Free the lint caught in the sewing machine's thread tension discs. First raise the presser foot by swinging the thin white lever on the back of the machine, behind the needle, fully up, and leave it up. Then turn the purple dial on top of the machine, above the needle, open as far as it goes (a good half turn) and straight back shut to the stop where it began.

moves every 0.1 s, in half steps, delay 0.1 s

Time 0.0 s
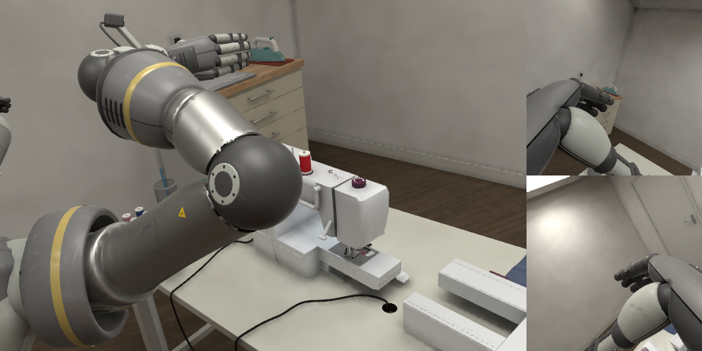C526 R476538451528520594596483476081t513490603i518589604m503590605r489590602l476588586e491555359 L354566493584540536523534409080t513510603i518411604m503411605r489410602l476412586e284627454

hold
Rm500499500
Ri498500500m500484499r500491501l500498501
Ri496500500m500463488r500464495l502480506
Ri496500500m501453468r502446473l505455497
Ri497500500m502465463r502457456l506449473
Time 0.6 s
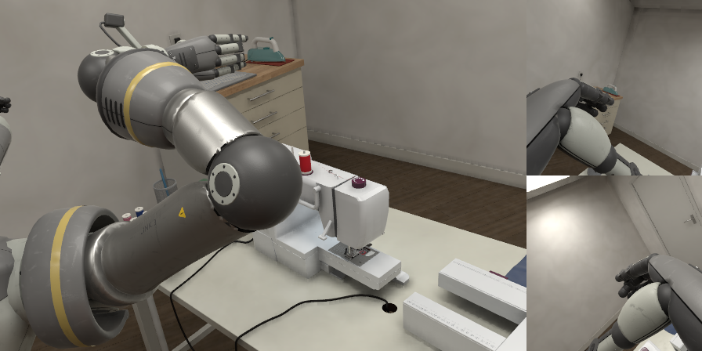C526 R476538451528520594596483476068t513490603i514589604m504552592r490553596l478565591e491555359 L354566493584540536523534409080t513510603i518411604m503411605r489410602l476412586e284627454

Rl503468461
Rm501496489l502490471
Rm500499495l500500486
Rm500500496r500501496
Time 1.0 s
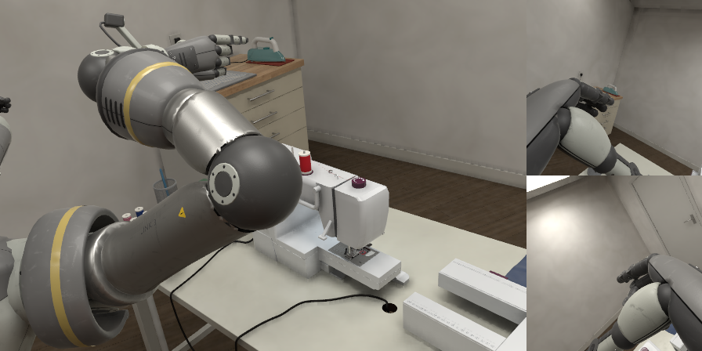C526 R476538451528520594596483476061t513489603i513589604m505536566r491533559l482532553e491555359 L354566493584540536523534409080t513510603i518411604m503411605r489410602l476412586e284627454

R508506513499504502500t500503501i500497501
R520516534495510507500t500507501i500493501
R532536559493516510500t500510501i500491501
R540556578492520511500t500511500i500490500
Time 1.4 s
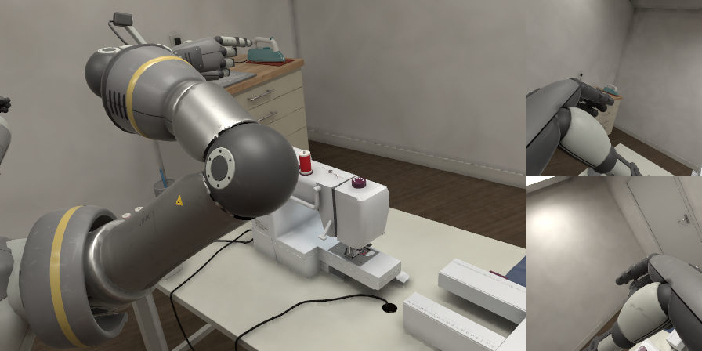C526 R480542458533524591594487469050t513496605i513582605m505536563r491534556l482532551e490550365 L354566493584540536523534409080t513510603i518411604m503411605r489410602l476412586e284627454

R540578578492520511500t500511500i500490500
R534594566490518510500t500504500i500494500
R528604554492518511500t500505500i500495500
R525612547493518510500t500506500i500495500m500500499r500500499l501501499
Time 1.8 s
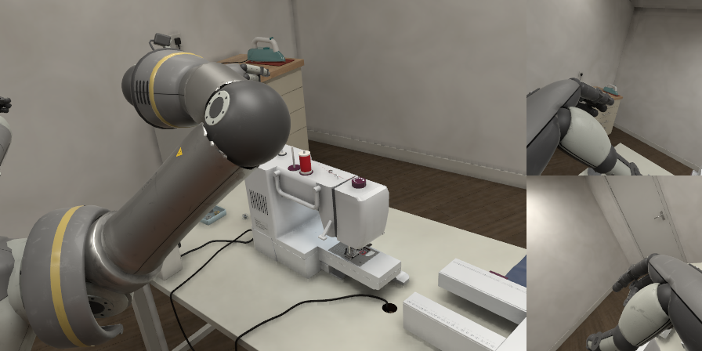C526 R488562473543533584590492457037t513505605i513572605m505536563r491534556l482532551e490545382 L354566493584540536523534409080t513510603i518411604m503411605r489410602l476412586e284627454

R522616538493516510500t501518499i501484499m500500498r500500498l501501498e503498578
R519618528493516510500t500501500i499500500m500500499r500500499l501500500e492492573
R516618516493516510500i499504500m500500501e494500574
R513620509491516509500m500500501r500500501l500500501
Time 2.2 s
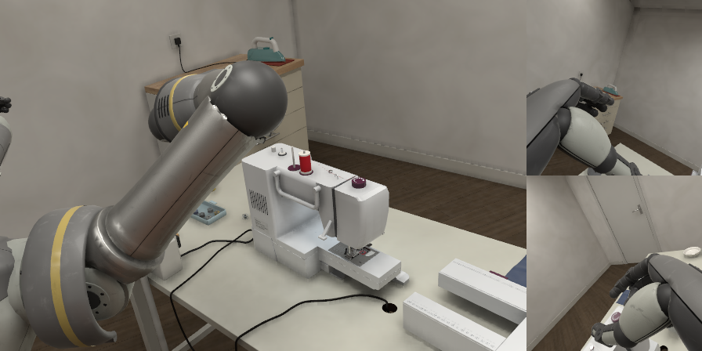C526 R493587479551540576584495446028t513512605i513568605m505536562r491534555l483533550e490544399 L354566493584540536523534409080t513510603i518411604m503411605r489410602l476412586e284627454

R513622499493516510500e505524572
R511622488492516511500e493516571
R506618477492518511500e500526566
R505616469492520511500e512544560
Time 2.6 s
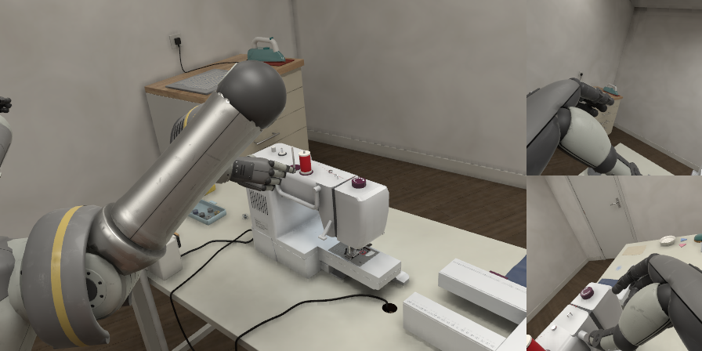C526 R495614477557548567577498436032t513508605i512570605m505536562r491534556l482533550e490549414 L354566493584540536523534409080t513510603i518411604m503411605r489410602l476412586e284627454

R513618482491520513500
R523614509491520513500
R529610525492518511500
R532604530493514510500
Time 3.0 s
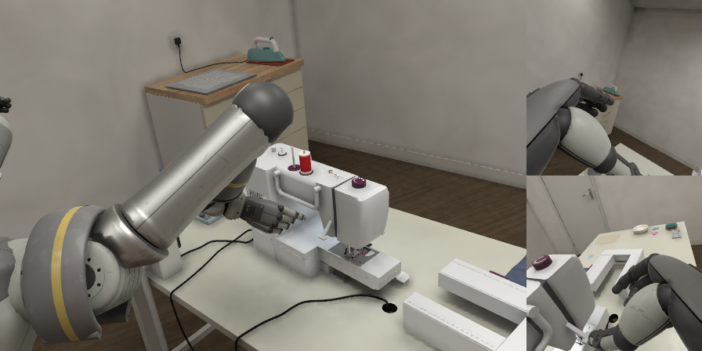C526 R499639476561557554566500425032t513508605i512570605m505536562r491534556l482533550e492563429 L354566493584540536523534409080t513510603i518411604m503411605r489410602l476412586e284627454

R531584529495508507500
R524556522
R512528511
hold
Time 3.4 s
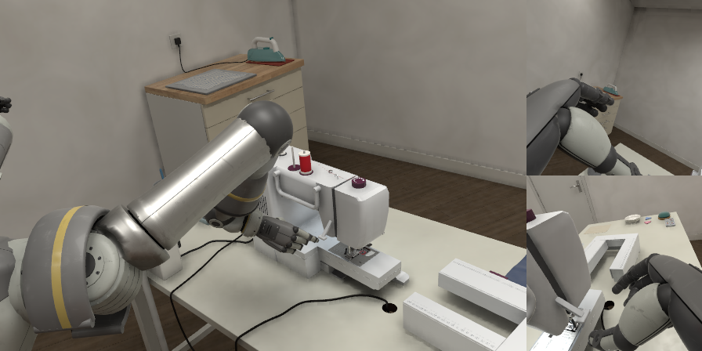C526 R505653481562560551564500423032t513508605i512570605m505536562r491534556l482533550e491570436 L354566493584540536523534409080t513510603i518411604m503411605r489410602l476412586e284627454

hold
R502502501t499501500i500499500
R513508509t499505500i500496500
R526514519t500508500i500492500
R536522525t500510500i500490500
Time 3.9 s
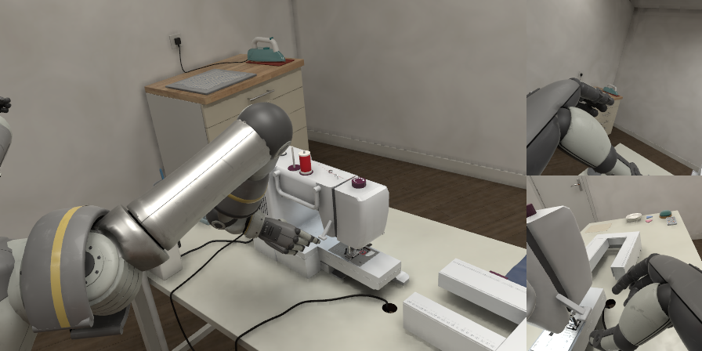C526 R507654482561560551564500423029t512511605i512568605m505536562r491534556l482533550e491572437 L354566493584540536523534409080t513510603i518411604m503411605r489410602l476412586e284627454

R536526528t500511500i500489500
R527522521t500511500i501489500
R515514513t500501500i500497500
R508506506t501506498i501492498m500500499r500500498l500500499
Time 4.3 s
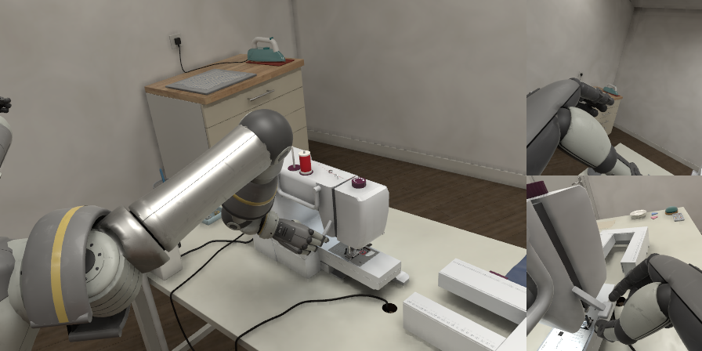C526 R513659487561560551564500423010t512523605i513556606m505536562r491534556l482533550e491575439 L354566493584540536523534409080t513510603i518411604m503411605r489410602l476412586e284627454

Rt501510496i502488496m500500497l500500498
Rt501513496i502486496r500500497l501500498
Rt501511497i502487496m500500497l501500498
Ri502487496m500500497r500500498l501500498
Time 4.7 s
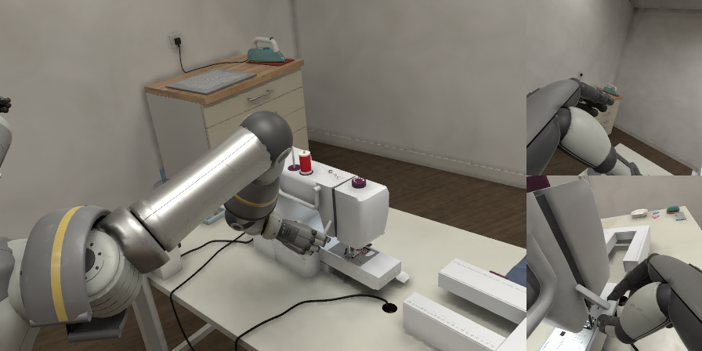C526 R514660488561560551564500423007t513526603i513554605m505537559r492534553l483533548e491575439 L354566493584540536523534409080t513510603i518411604m503411605r489410602l476412586e284627454

Rr500500498l500500498
Rm500500497r500500498l500500498
R497498500r500500498l500500498
R494492498498500503500
R493486495495500504500m500500498r500500498l500501498
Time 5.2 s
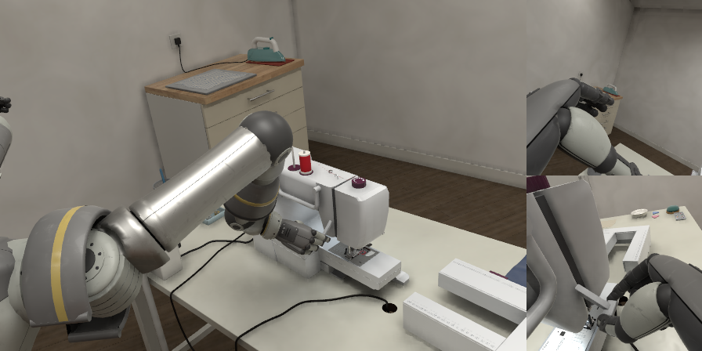C526 R514659487561561551564500423007t513526603i513554605m505537555r492534550l482533545e491575439 L354566493584540536523534409080t513510603i518411604m503411605r489410602l476412586e284627454

R492480494494500505500
R493476495494500508500
R495472497493500510500m500501499r500501499l500501499
R496470499493500510500
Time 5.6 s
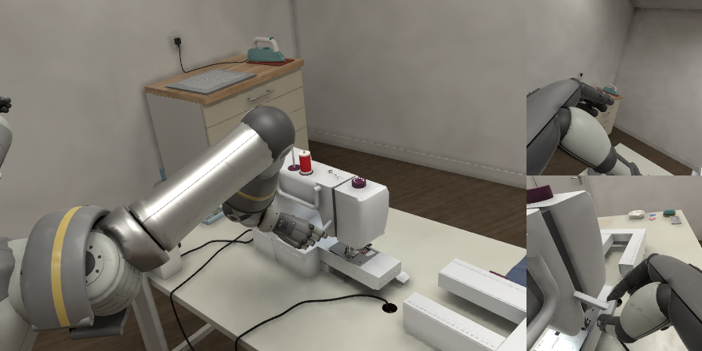C526 R512655486557567547564500423007t513526604i513554605m505537554r492534549l482534544e493571435 L354566493584540536523534409080t513510603i518411604m503411605r489410602l476412586e284627454

R499474502493500507500
R502484504494498505500
R502490504497500505500m500500499r500501499
R500492503499500502500
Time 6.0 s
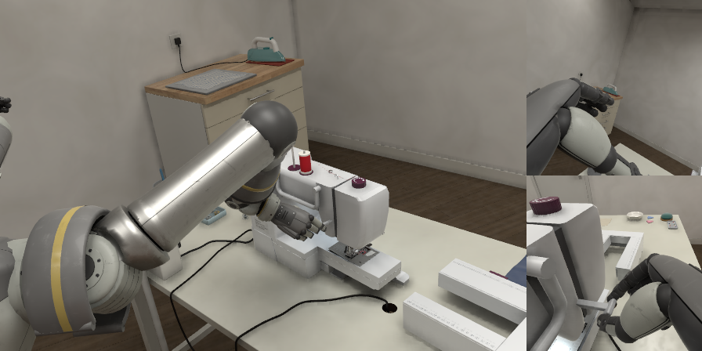C526 R512651486554572544564500423007t512526603i513554605m505538553r492535548l482535543e493569432 L354566493584540536523534409080t513510603i518411604m503411605r489410602l476412586e284627454

hold
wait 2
Rt502505499i501493498
R498492499t501500500i500499500
R493482495t500499500i500501500
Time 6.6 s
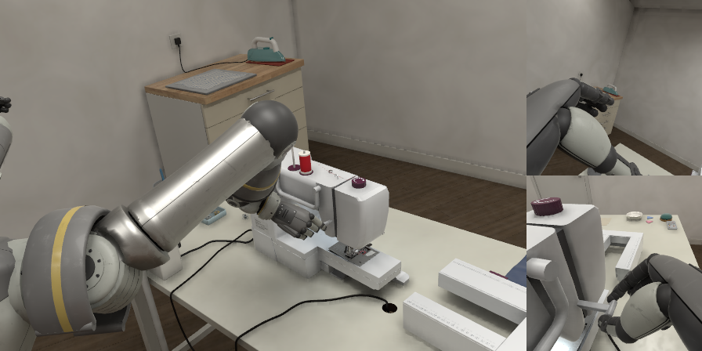C526 R512651486554572544564500423008t511526604i513554605m505538552r492536547l482535543e493568432 L354566493584540536523534409080t513510603i518411604m503411605r489410602l476412586e284627454

R490468490500502500500
R493442483495508507500t500499500i500501500
R500416483492514514500t500496500i500504500m500499503r500500501l500500501
R518402488491522520500t501491500i500507500m500499505r500497503l501498503
